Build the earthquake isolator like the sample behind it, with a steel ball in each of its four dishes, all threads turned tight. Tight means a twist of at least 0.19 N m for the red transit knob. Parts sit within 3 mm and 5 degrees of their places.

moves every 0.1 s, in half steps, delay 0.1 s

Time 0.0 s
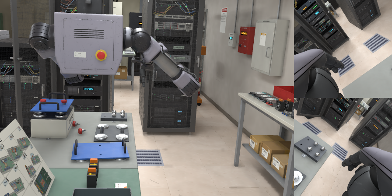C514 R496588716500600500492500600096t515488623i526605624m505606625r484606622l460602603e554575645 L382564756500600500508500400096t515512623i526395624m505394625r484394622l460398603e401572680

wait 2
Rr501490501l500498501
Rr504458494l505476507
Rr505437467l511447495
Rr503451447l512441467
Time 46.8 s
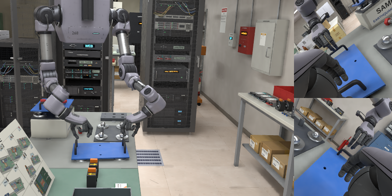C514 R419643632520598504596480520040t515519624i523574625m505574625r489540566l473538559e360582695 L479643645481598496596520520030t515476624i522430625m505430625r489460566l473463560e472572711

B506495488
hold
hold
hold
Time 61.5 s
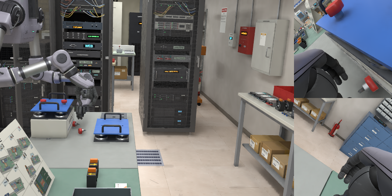C514 R432590598500600500600500505031t515524625i522569625m505569625r489540566l473537559e331564578 L399649733500600500514500599034t515478624i523429625m505429625r489460566l473463560e330582742

L479550500
L489540501501498498500
L496528501
L500514500
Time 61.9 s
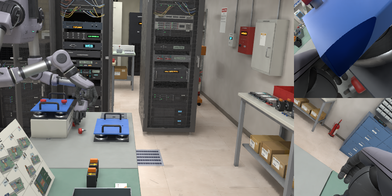C514 R432590598500600500600500505031t515524625i522569625m505569625r489540566l473537559e331564578 L394658733500600500513500599034t515478624i523429625m505429625r489460566l473463560e328582742

hold
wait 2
Lt500497500i500503500m500503500
Lt500496500i500504500m500505500
Lt500496500i500504500
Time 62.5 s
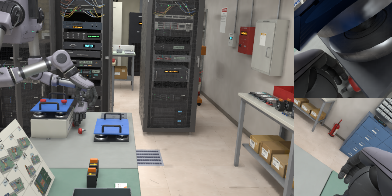C514 R432590598500600500600500505031t515524625i522569625m505569625r489540566l473537559e331564578 L394660733500600500513500599033t515477624i523429625m505430625r489460566l473463560e328582742

Lt500496500i500504500m500505500
Lt500497500i500504500m500505500
Lt500497500i500504500m500505500
Lt500496500i500504500m500505500
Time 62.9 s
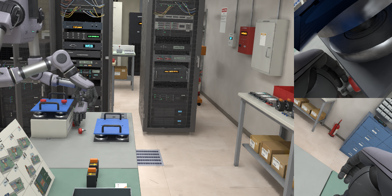C514 R432590598500600500600500505031t515524625i522569625m505569625r489540566l473537559e331564578 L394660733500600500513500599022t515472624i522435625m505436625r489460566l473463560e328582742

Lt500496500i500505500m500505500
Lt500496500i500505500m500505500
Lt500496500i500505500m500505500
Lt500496500i500505500m500505500
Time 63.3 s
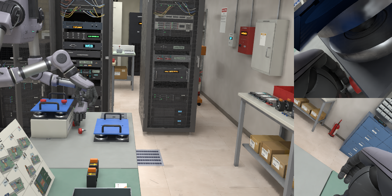C514 R432590598500600500600500505031t515524625i522569625m505569625r489540566l473537559e331564578 L394660733500600500513500599011t515468624i522440625m505443625r489460566l473463560e328582742

Lt500498500i500501500m500505500
Lt501497499i500502499m500501499
Lt501492497i500504498m500501498r500500498l500499498
Lt502488496i499506498m500503498r500500497l500500497
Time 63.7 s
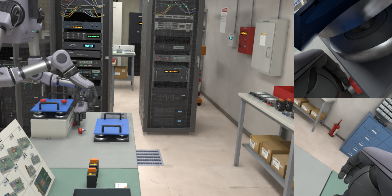C514 R432590598500600500600500505031t515524625i522569625m505569625r489540566l473537559e331564578 L394660733500600500513500599007t515467625i521442626m505447625r489460566l473463560e328582742

Lt501489497m500503498r500500497
L505500506i499507497m500504498r500500497l500500498
L512498514t501494498i500506498m500502499r500500497l500500498
L520496523r500500497l500500498
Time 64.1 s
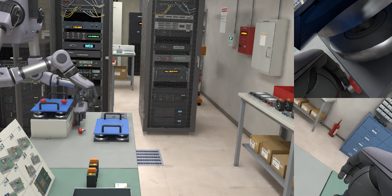C514 R432590598500600500600500505031t515524625i522569625m505569625r489540566l473537559e331564578 L394660733500600500513500599005t515465624i521442625m505447624r489460563l473463557e329582742

L524498526r500500497l500500498
L523498528t501493498r500499497l500499498
L522500530
L525500528
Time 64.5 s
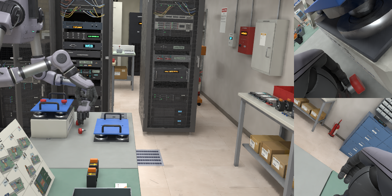C514 R432590598500600500600500505031t515524625i522569625m505569625r489540566l473537559e331564578 L399660739500600500513500599006t515466624i521442625m505447624r488459558l473462554e333582747

L525500528r500499499l500499498
L525498526
L523500528
L523500528
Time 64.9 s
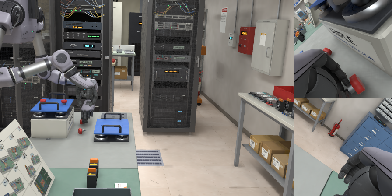C514 R432590598500600500600500505031t515524625i522569625m505569625r489540566l473537559e331564578 L404660745500600500513500599006t515466624i521442625m505447624r488458557l472461552e339581751

L523500528
L523500528
L525498528
L522500525
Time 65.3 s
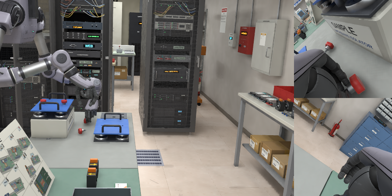C514 R432590598500600500600500505031t515524625i522569625m505569625r489540566l473537559e331564578 L409660751500600500513500599006t515466624i521442625m505447624r488458557l472461552e346579755

L518502524
L514502517
hold
hold
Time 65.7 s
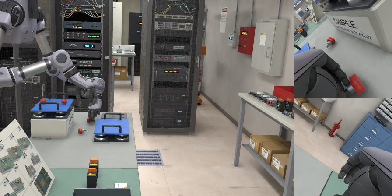C514 R432590598500600500600500505031t515524625i522569625m505569625r489540566l473537559e331564578 L413660756500600500513500599006t515466624i521442625m505447624r488458557l472461552e352577758

Lm500501500r500499499l500499500
hold
L500500500t501496499i500503499m500501500
Lt501500500i500501500m500500499r500501501l500501500
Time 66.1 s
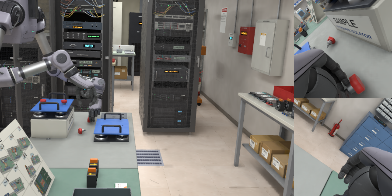C514 R432590598500600500600500505031t515524625i522569625m505569625r489540566l473537559e331564578 L414660756500600500513500599006t514466624i521442625m505447625r488457556l472460551e352577758

Lt500501500i500499500
Lm500499500
Lt500501500i500499500m500498500
Lt500501500i500498500
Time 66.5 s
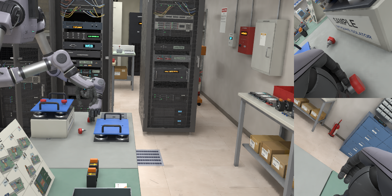C514 R432590598500600500600500505031t515524625i522569625m505569625r489540566l473537559e331564578 L414660756500600500513500599009t515467624i521441625m505446624r488458557l472461552e352577758

Lt500505500i500495500m500495500
Lt500508500i501492500m500488501r500501504l500501504
Lt500511500i501490500m500485501r500501505
Lt500511500i501489500m500485501r500501506l500501505
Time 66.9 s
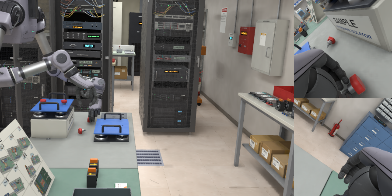C514 R432590598500600500600500505031t515524625i522569625m505569625r489540566l473537559e331564578 L414660756500600500513500599019t514472624i522436625m505440625r488459558l473461553e352577758

Lt500510500i501490500m500489500r500501505l500501504
Lt501505500l500500503
Lm500497500r500500502l500500502
hold
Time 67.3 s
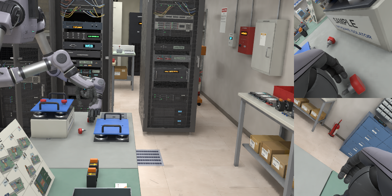C514 R432590598500600500600500505031t515524625i522569625m505569625r489540566l473537559e331564578 L414660756500600500513500599045t515484624i523423625m505424625r489460565l473463558e352577758

L494502500499500496500
L484502504499502489500
L476502503498502479500
L476500503495500467500
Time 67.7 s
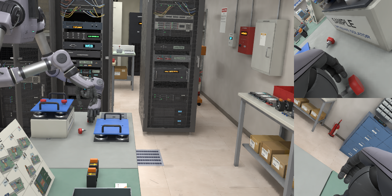C514 R432590598500600500600500505031t515524625i522569625m505569625r489540566l473537559e331564578 L412660756504600499513500599046t515484624i523423625m505423625r489460566l473462559e348578759

L476502503494500458500
L480502502493500452500
L485502502492500450500
L485504502493500448500
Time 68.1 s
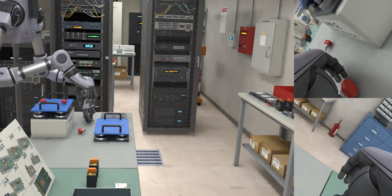C514 R432590598500600500600500506031t515524625i522569625m505569625r489540566l473537559e331564578 L409660756532595496513500599046t515484624i523423625m505423625r489460566l473462559e330580763

L484506504494500450500
L485506502494500457500
L489504501494500465500
L493502502495500474500
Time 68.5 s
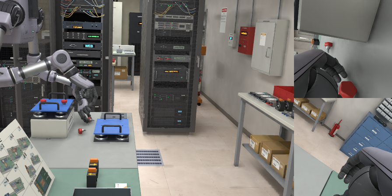C514 R432590598500600500600500505031t515524625i522569625m505569625r489540566l473537559e331564578 L407661757563577492513500599046t515484624i523423625m505423625r489460566l473462559e316578769

L498502501498500485500
hold
L500500500
hold
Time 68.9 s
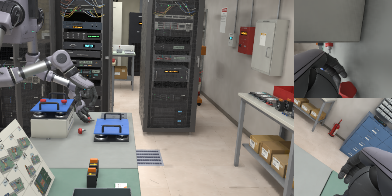C514 R432590598500600500600500505031t515524625i522569625m505569625r489540566l473537559e331564578 L406661757573568491513500599046t515484624i523423625m505423625r489460566l473462559e314577770

hold
L500480500498500499500
L499458502498496501500
L499444510494484507500
L498438514488470511500
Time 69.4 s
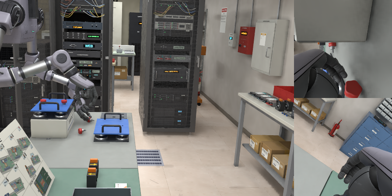C514 R432590598500600500600500505031t515524625i522569625m505569625r489540566l473537559e331564578 L406656757572568491512501599046t515484624i523423625m505423625r489460566l473462559e311576772

L498452522485460516500
L497474524482454520500
L498486527482450520500
L498490527482450520500
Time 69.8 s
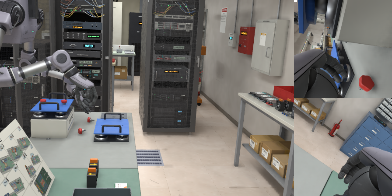C514 R432591598500600500600500506031t515524625i522569625m505569625r489540566l473537559e331564578 L406647762565576502483511598046t515484624i523423625m505423625r489460566l473462559e302572776

L496488526480450519500
L496488528480448517500
L491490529482448518500
L491492529485448516500
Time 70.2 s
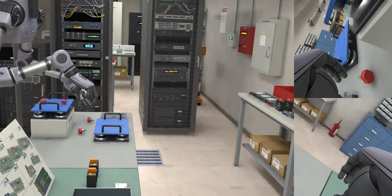C514 R432590598500600500600500505031t515524625i522569625m505569625r489540566l473537559e331564578 L404645769550586512447519582046t515484624i523423625m505423625r489460566l473462559e297571775

L489492530485448514500
L485492529485446514500
L481494530488446513500
L479496529488442513500
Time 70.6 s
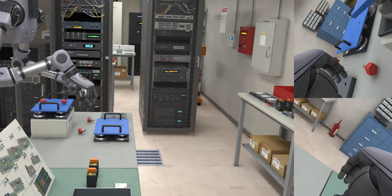C514 R432591598500600500600500505031t515524625i522569625m505569625r489540566l473537559e331564578 L401643775533593517418519554046t515484624i523423625m505423625r489460566l473462559e293571769

L476498530488442511500
L474500532490444512500
L470502531493444510500
L470500531493442508500
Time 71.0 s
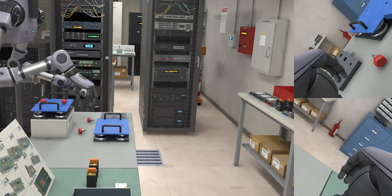C514 R432590598500600500600500505031t515524625i522569625m505569625r489540566l473537559e331564578 L396642782517597519402514514046t515484624i523423625m505423625r489460566l473462559e289571763

L466502531495442509500
L463504533497442510500
L459504532498442508500
L457504531498442506500
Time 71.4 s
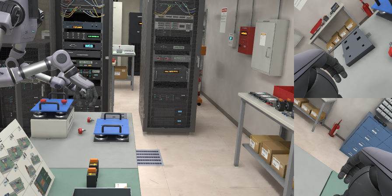C514 R432590598500600500600500505031t515524625i522569625m505569625r489540566l473537559e331564578 L388642788503598519405508471046t515484624i523423625m505423625r489460566l473462559e288571760

L455506530500442506500
L453506530502442507500
L452506529504444507500
L447508530506442508500
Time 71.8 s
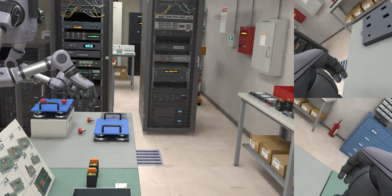C514 R432590598500600500600500505031t515524625i522569625m505569625r489540566l473537559e331564578 L378643795491598517425504434046t515484624i523423625m505423625r489460566l473462559e287571759

L445510530507442506500
L445510530508444507500
L441510530510444507500
L441510528511444505500
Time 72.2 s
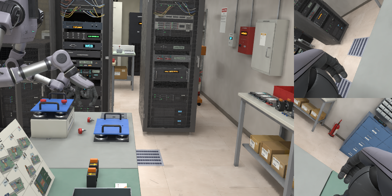C514 R432590598500600500600500505031t515524625i522569625m505569625r489540566l473537559e331564578 L366645801480597515458506409046t515484624i523423625m505423625r489460566l473462559e289572758

L439512528510444507500
L438512527512444508500
L442512526512446508500
L445512523510450507500
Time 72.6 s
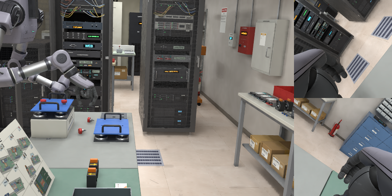C514 R432590598500600500600500505031t515524625i522569625m505569625r489540566l473537559e331564578 L353647807471595513498513401046t515484624i523423625m505423625r489460566l473462559e292573760

L459508519507464504500
L473504513505476504500
L488502507501488502500
hold
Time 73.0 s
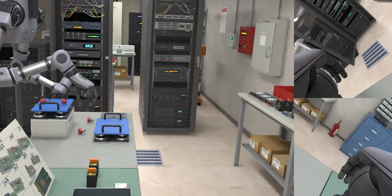C514 R432591598500600500600500505031t515524625i522569625m505569625r489540566l473537559e331564578 L344648811465593510525520405046t515484624i523423625m505423625r489460566l473462559e295574763

hold
hold
B503500501
B509499502
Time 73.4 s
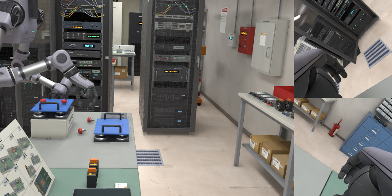C514 R432591598500600500600500506031t515524625i522569625m505569625r489540566l473537559e331564578 L343648812465593509527520406046t515484624i523423625m505423625r489460566l473462559e295574763

B519498504
L502500499 B529497505
B538496507
B547495509
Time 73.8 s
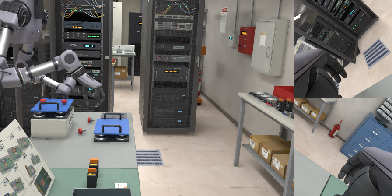C514 R442591599500600500600500507031t515524625i522569625m505569625r489540566l473537559e340564578 L351648812465593509528520406046t515484624i523423625m505423625r489460566l473462559e302574763

B554494511
B559494511
B564493512
B567493513
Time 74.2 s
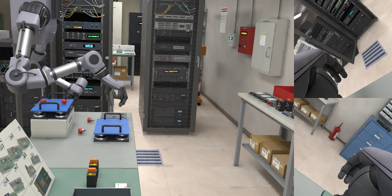C514 R469591602500600500600500510031t515524625i522569625m505569625r489540566l473537559e365564578 L371648811464593508531519407046t515484624i523423625m505423625r489460566l473462559e322574761

B567493513
B569494513
B567494513
B562494512
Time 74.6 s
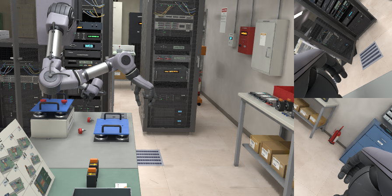C514 R503590607500600500599500514031t515524625i522569625m505569625r489540566l473537559e399564579 L396648812464593506535519408046t515484624i523423625m505423625r489460566l473462559e348574760

B557494511
B552494510
B546495509
B537496508
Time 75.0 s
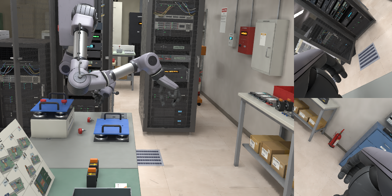C514 R529590612500600500599500517031t515524625i522569625m505569625r489540566l473537559e428564581 L416648814464593505538519409046t515484624i523423625m505423625r489460566l473462559e371574760

B528497506
B518498503
B508499501
B501497501
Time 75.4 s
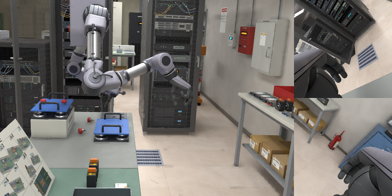C514 R542590614500600500598500519031t515524625i522569625m505569625r489540566l473537559e443564582 L425648815464593504539519410046t515484624i523423625m505423625r489460566l473462559e383574760

B497490502
B495481503
B493471505
B491463507
